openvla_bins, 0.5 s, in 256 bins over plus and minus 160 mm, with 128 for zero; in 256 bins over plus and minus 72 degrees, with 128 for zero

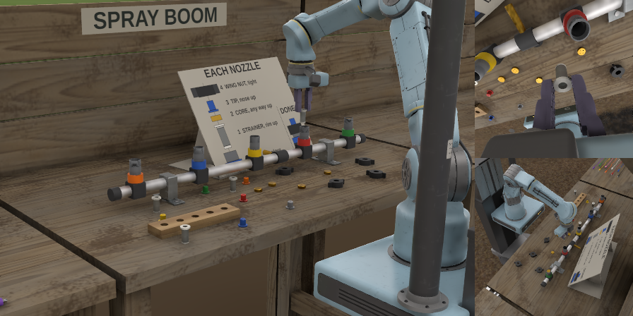R 164 -133 1892, 0 96 27, 86 -14 49, 19. Base. Camera 1375, 1 -96 -27

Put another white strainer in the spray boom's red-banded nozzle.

136 123 161 128 128 128 42 128 128 128
